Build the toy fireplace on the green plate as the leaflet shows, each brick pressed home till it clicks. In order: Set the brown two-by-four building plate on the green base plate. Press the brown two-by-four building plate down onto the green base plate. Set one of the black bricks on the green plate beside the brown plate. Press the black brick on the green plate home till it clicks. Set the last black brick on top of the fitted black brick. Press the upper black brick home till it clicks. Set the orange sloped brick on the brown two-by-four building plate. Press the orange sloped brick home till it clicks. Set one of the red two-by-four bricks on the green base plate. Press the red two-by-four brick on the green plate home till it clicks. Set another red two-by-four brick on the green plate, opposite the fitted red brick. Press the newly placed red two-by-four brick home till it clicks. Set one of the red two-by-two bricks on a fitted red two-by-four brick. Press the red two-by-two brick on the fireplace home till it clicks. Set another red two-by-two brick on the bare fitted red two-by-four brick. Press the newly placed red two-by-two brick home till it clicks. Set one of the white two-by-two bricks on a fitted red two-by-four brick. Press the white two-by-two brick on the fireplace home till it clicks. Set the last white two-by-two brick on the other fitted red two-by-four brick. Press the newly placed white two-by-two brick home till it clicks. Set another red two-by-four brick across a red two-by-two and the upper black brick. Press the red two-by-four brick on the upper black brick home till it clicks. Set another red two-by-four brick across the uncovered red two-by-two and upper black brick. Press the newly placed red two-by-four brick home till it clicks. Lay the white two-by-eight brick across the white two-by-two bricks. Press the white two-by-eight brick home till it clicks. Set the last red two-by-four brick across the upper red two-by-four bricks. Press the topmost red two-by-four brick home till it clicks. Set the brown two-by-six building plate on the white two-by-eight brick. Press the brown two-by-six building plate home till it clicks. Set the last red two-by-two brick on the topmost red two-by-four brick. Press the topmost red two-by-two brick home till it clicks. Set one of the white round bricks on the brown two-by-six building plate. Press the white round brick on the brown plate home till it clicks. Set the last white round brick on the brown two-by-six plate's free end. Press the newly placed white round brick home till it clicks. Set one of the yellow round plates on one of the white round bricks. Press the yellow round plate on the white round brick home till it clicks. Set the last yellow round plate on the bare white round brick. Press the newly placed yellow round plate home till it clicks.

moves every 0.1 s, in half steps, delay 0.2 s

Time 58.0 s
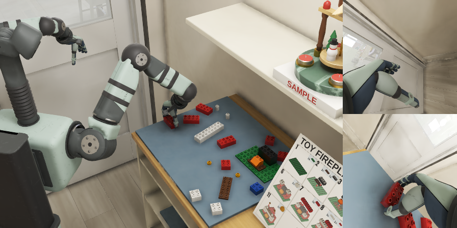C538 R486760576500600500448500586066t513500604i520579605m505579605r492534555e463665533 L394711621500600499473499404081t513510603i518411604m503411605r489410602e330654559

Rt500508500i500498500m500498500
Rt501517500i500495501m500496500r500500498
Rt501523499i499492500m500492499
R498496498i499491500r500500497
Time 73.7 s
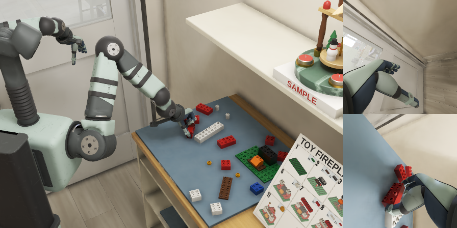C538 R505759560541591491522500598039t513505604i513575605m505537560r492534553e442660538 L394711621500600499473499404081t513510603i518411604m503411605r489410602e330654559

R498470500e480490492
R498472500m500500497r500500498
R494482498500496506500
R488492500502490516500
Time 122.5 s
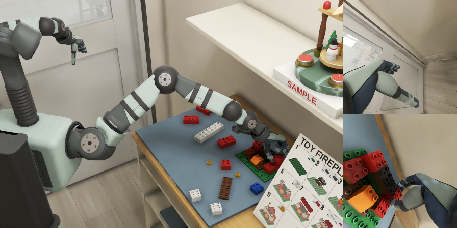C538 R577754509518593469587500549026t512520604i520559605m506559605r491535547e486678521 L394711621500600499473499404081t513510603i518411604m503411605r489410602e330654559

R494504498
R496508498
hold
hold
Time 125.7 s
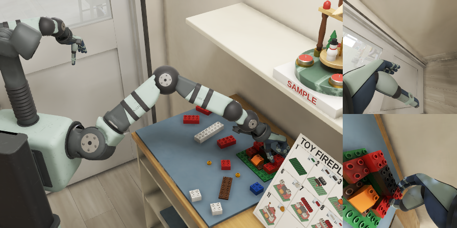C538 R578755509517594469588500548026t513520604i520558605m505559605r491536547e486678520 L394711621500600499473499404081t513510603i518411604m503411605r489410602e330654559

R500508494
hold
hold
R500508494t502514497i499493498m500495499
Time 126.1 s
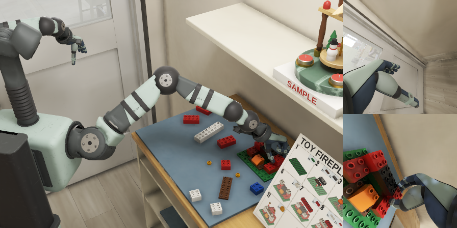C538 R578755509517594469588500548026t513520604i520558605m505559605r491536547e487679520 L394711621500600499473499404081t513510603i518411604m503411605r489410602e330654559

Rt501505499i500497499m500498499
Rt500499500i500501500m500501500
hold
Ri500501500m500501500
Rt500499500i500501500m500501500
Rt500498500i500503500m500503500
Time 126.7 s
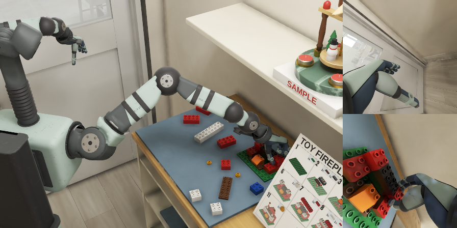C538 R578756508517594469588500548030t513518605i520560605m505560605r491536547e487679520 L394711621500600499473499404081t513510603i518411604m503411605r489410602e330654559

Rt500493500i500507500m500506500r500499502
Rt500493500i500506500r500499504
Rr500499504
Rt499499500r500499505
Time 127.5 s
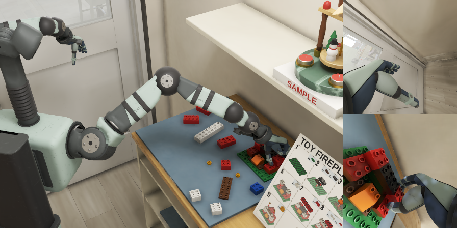C538 R578756508517594469588500547043t512511605i520567605m505566605r491534554e487679520 L394711621500600499473499404081t513510603i518411604m503411605r489410602e330654559

R504458496520500512500
R512450500522500512500
R526466508522500512500
R534490512522500510500
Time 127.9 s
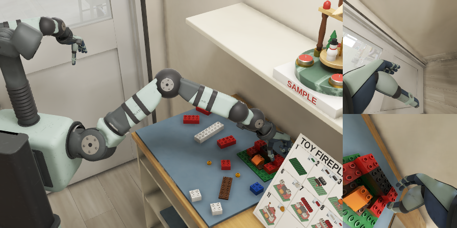C538 R579750508510598480588500548042t512512605i520567605m505566605r491534555e488677513 L394711621500600499473499404081t513510603i518411604m503411605r489410602e330654559

R524512506520500510500
R508522500520498510500
R498520498512500506500
R496514498504500502500
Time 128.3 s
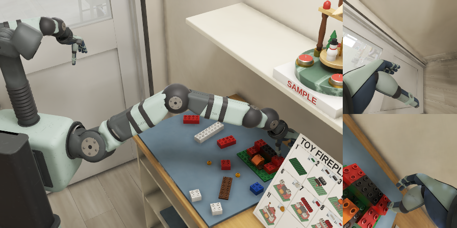C538 R585749510502600496588500548042t512512605i520567605m505566605r491534555e494682500 L394711621500600499473499404081t513510603i518411604m503411605r489410602e330654559

R496516500
R496524498
R498532496
R500536496
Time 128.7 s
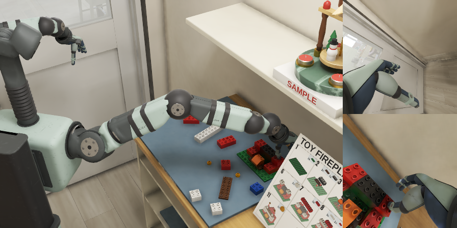C538 R584752511500600500588500548042t511512604i520567605m505566605r491534555e496685497 L394711621500600499473499404081t513510603i518411604m503411605r489410602e330654559

R500538494t503499501
R500536492
R500524492t505499501
R500510492502502500500
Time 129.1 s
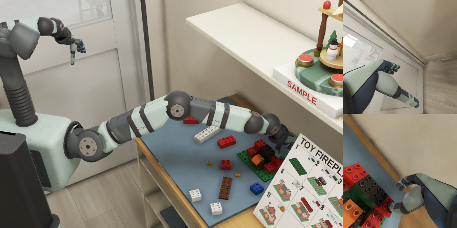C538 R584752511500600499588500548042t510512604i520567605m505566605r491534555e497687497 L393711621500600499473499404081t513510603i518411604m503411605r489410602e330654559

R500508492t506498501
hold
R496508496
hold
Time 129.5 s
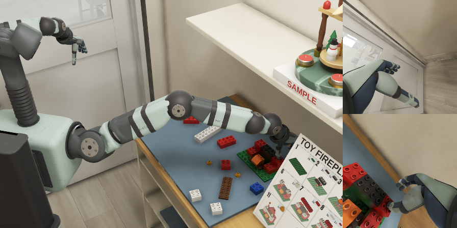C538 R585752511499600499588501548042t513512604i520567605m505566605r491534555e496686497 L394711621500600499473499404081t513510603i518411604m503411605r489410602e330654559

R496504498
R496486498
R494468496
R482462492500510498500t499500500
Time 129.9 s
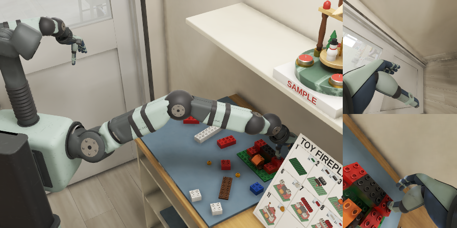C538 R585752511499600500588501548042t514512605i520567605m505566605r491534555e496686497 L394711621500600499473499404081t513510603i518411604m503411605r489410602e330654559

R464472486500522498500t497501500
R440484475502538498500e453438560
R418494465502554500500e439436579
R398500455500566500500e425440583
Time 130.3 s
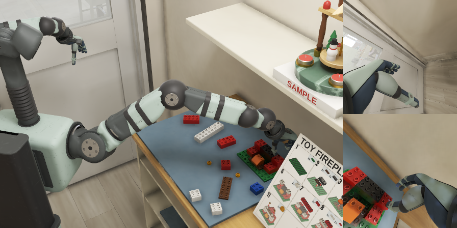C538 R580746509500600500593500538042t514512605i520567605m505566605r491534555e491678500 L394711621500600499473499404081t513510603i518411604m503411605r489410602e330654559

R386506449500574500500
R382508447500576500500
R382512447500578500500
R384514449500578500500
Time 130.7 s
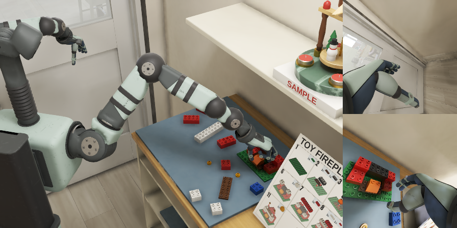C538 R561746501501600500600499495042t513512605i520567605m505566605r491534555e475665516 L394711621500600499473499404081t513510603i518411604m503411605r489410602e330654559

R382516449502578502500
R382516449502578502500
R384514449500578502500
R390512451500574502500
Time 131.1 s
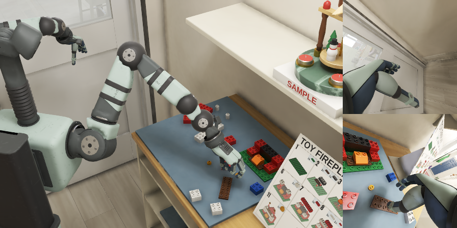C538 R533749488501600501576500435042t513512605i520567605m505566605r491534555e461661529 L394711621500600499473499404081t513510603i518411604m503411605r489410602e330654559

R400512457500566502500e476506522
R424510467500550502500e486504516
R452504478500530500500e494502508
R476502488500514500500e498500504
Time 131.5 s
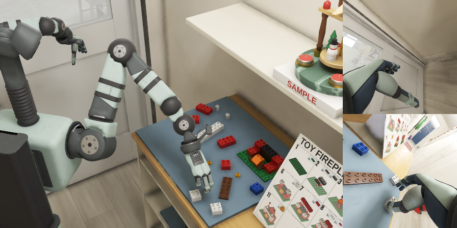C538 R513752480501600500538500408042t513512605i520567605m505566605r491534555e453661535 L394711621500600499473499404081t513510603i518411604m503411605r489410602e330654559

Re500502502
R498500500502502502500
R498498500
R498498498500500500500
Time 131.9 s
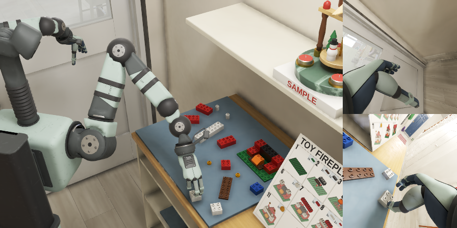C538 R507752477501600500525499403042t513512605i520567605m505566605r491534555e452661536 L394711621500600499473499404081t513510603i518411604m503411605r489410602e330654559

R498502498
R496520500
R494540502
R496542502
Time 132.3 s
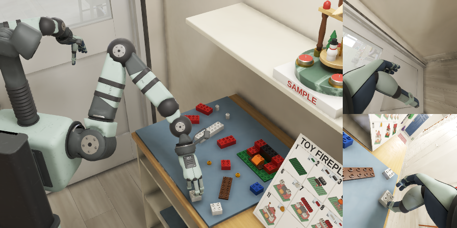C538 R507753477500600500524500403042t513512605i520567605m505566605r491534555e452661535 L394711621500600499473499404081t513510603i518411604m503411605r489410602e330654559

R498530500
R498514498
hold
hold
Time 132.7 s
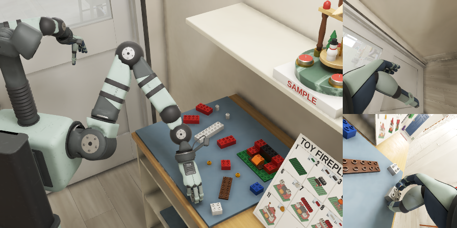C538 R506761477500600500525500403042t513512605i520567605m505566605r491534555e458664537 L394711621500600499473499404081t513510603i518411604m503411605r489410602e330654559

hold
Rt500501500i500498500m500499500
Rt500505500i500495500m500495500
Rt500508500i500492500m500492500
Rt500511500i500490500m500490500
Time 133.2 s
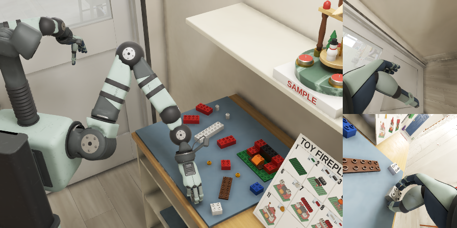C538 R506761477500600500525500403041t513513605i520566605m505566605r491534555e458665537 L394711621500600499473499404081t513510603i518411604m503411605r489410602e330654559

Rt500511500i500489500m500489500
Rt500504498i499499499m500499499
R496500500t501512496i499496498m500497497r500500498
Rt502519494i498494497m499494496
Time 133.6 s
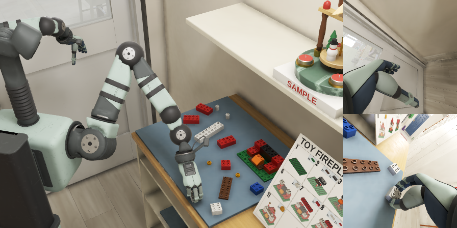C538 R506761477500600500524500403028t513518606i521558606m506558606r491534555e458665536 L394711621500600499473499404081t513510603i518411604m503411605r489410602e330654559

R498498500i499492498r500500497
R500488500i499490498m499491498
R506478504500498500500r500500498
R522464520500496500500r500500498
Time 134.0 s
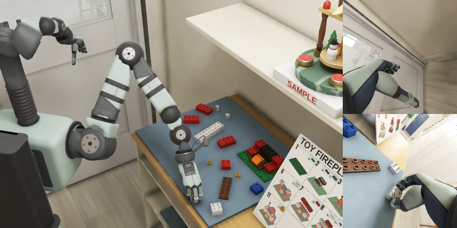C538 R506761478500600500525500403027t513520604i520560605m505560605r491534553e458665537 L394711621500600499473499404081t513510603i518411604m503411605r489410602e330654559

R542454538500494500500
R563450557500490500500t501518495r500500498
R581452573500488500500
R589464579500488500500r500501498
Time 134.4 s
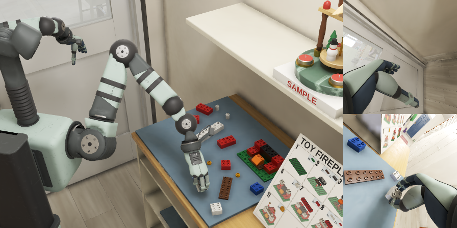C538 R513753484500600500528500404026t513520604i520559605m505559605r492534551e454663537 L394711621500600499473499404081t513510603i518411604m503411605r489410602e330654559

R589480579500488500500
R591490579500488500500
R591498579500486500500r500501498
R589504579500486500500
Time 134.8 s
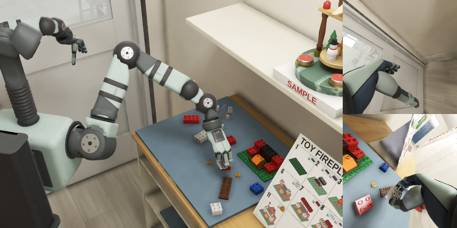C538 R533746501500600500537500407026t513520604i520559605m505559605r491535549e456665539 L394711621500600499473499404081t513510603i518411604m503411605r489410602e330654559

R587510579500488500500
R575518567500490498500
R556524552502490498500
R532520530
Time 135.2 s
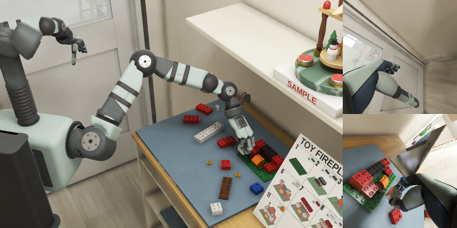C538 R552748519499600499545500411026t513520604i520559605m505559605r491536547e468674540 L394711621500600499473499404081t513510603i518411604m503411605r489410602e330654559

R512514512
R502504502
R498500500
hold
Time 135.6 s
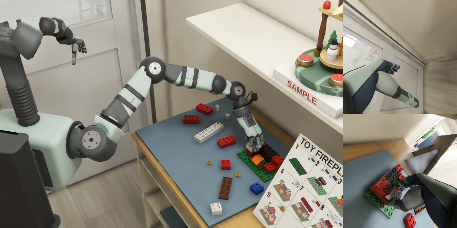C538 R559752525500600500547500412026t513520604i520559605m505559605r491536547e474681541 L394711621500600499473499404081t513510603i518411604m503411605r489410602e330654559

hold
R500500502498498500500
R500500504
R500502502498498498500
R500502498t500517496m500491497
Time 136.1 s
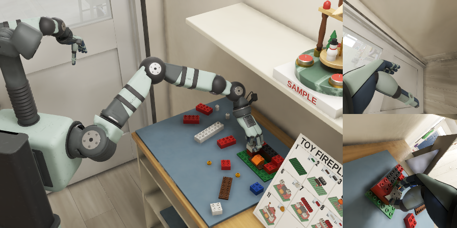C538 R559752525500600500548500412026t513520604i520559605m505559605r491536547e474682541 L394711621500600499473499404081t513510603i518411604m503411605r489410602e330654559

R498502496
R498502496
R498504496
R498506498
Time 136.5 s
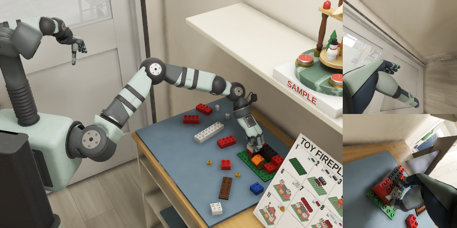C538 R560753525501600499549498413026t512520604i520559605m505559605r491536547e474683541 L394711621500600499473499404081t513510603i518411604m503411605r489410602e330654559

R498506498
hold
hold
Rt501509498i499496499m500496499
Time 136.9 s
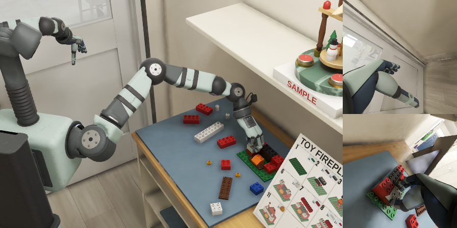C538 R560754525501600499549498413026t512519604i520558605m505558605r491536547e475683541 L394711621500600499473499404081t513510603i518411604m503411605r489410602e330654559

R498504498t501500500i500500501m500499500
Rt500499500i500501500m500501500
hold
Rt499500500i500501500m500501500
Rt500499500i500502500m500502500
Rt500496500i500505500m500505500
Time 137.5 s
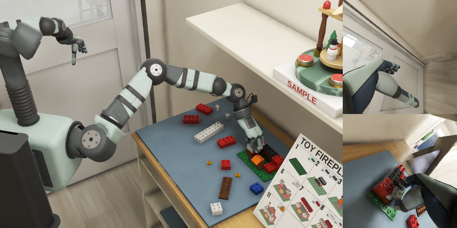C538 R560754525501600499549499413030t512517605i520560605m505560605r491536547e475683541 L394711621500600499473499404081t513510603i518411604m503411605r489410602e330654559

R498496498t500494500i500506500m500506500r500499504
Rt500495500r500498505
Rt500498500r500498507
hold
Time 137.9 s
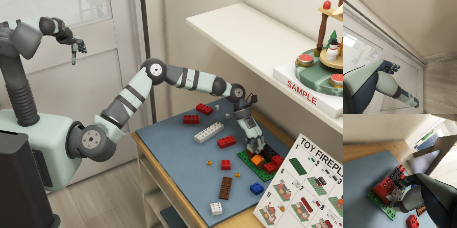C538 R560754525501600499549499413039t512513605i520565605m505565605r492535549e475683541 L394711621500600499473499404081t513510603i518411604m503411605r489410602e330654559

Rr500500503
R496492498
R496482498r500500501
R498472496
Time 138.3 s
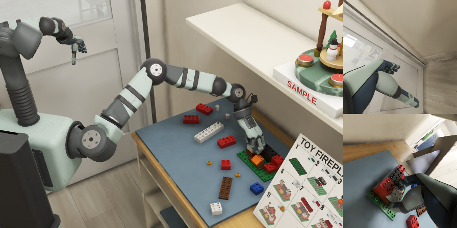C538 R560754525501600499549499413042t512512605i520566606m505566605r492534555e475683541 L394711621500600499473499404081t513510603i518411604m503411605r489410602e330654559

R502466492502500500500
R506474484
R510488474
R512498474
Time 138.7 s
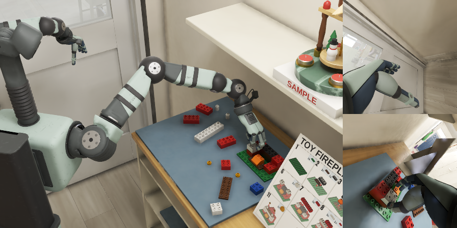C538 R560749524501600500549499413042t512512605i520566606m505566605r492534555e474681540 L394711621500600499473499404081t513510603i518411604m503411605r489410602e330654559

R508504482
R502506488500500502500
R498508494
R498512498
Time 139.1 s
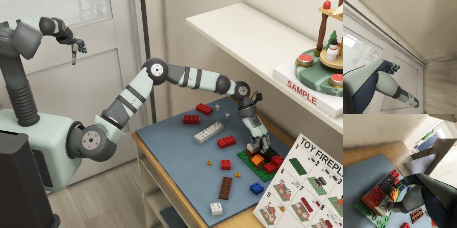C538 R563749519500600500549500413042t512512605i520566606m505566605r492534555e476681538 L394711621500600499473499404081t513510603i518411604m503411605r489410602e330654559

R498518498
R496522498
R496528498t501501500
R498530498
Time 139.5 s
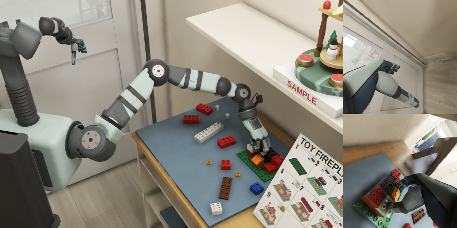C538 R563751519500600500549500413042t512511605i520566606m505566605r492534555e478682538 L394711621500600499473499404081t513510603i518411604m503411605r489410602e330654559

R498532498
R500524498
R500508498t500498501
R500500498
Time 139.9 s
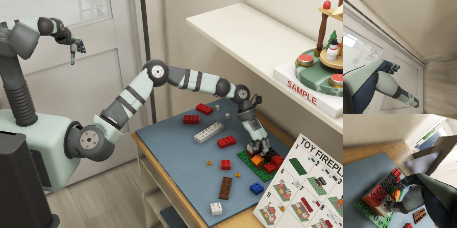C538 R563752519501600501549501413040t513514604i520566606m505566605r492534555e478682537 L393711621500600499473499404081t513510603i518411604m503411605r489410602e330654559

hold
R496500498498500498500
hold
Rt501498500
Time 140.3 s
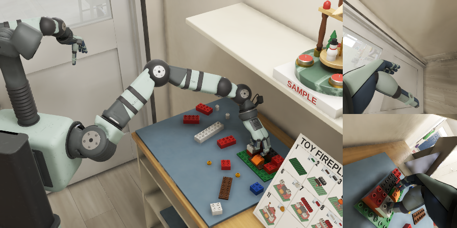C538 R563751519500600501549501413041t512512605i520566606m505566605r492534555e478682537 L394711621500600499473499404081t513510603i518411604m503411605r489410602e330654559

R496492498t501498500
R494476496
R482468480500504500500t501500500e486486504
R464472456500510500500t500501500
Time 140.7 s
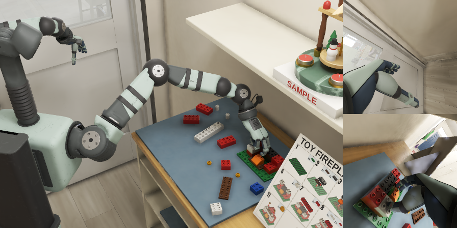C538 R563750519500600500549500413042t513511605i520566606m505566605r492534555e477682537 L394711621500600499473499404081t513510603i518411604m503411605r489410602e330654559

R445482430500514498500
R431492407500516498500t499501500
R423500395500518500500
R419506391500520500500
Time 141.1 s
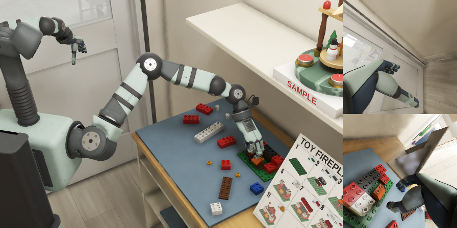C538 R554746508500600500542500409042t513511605i520566606m505566605r492534555e472676537 L394711621500600499473499404081t513510603i518411604m503411605r489410602e330654559

R419512393500520500500
R417516391500520500500e494482482
R423516397500518500500e502488482
R427516403500518500500e508490478
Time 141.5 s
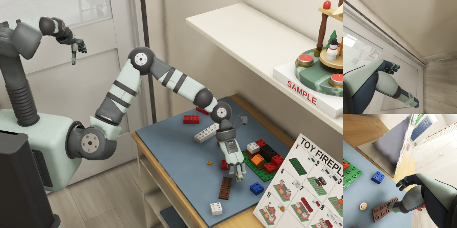C538 R537749484500600500529500404042t513512605i520566606m505566605r492534555e467668534 L394711621500600499473499404081t513510603i518411604m503411605r489410602e330654559

R441512421500516500500e510492478
R458510444500510500500
R476506470500504500500
hold
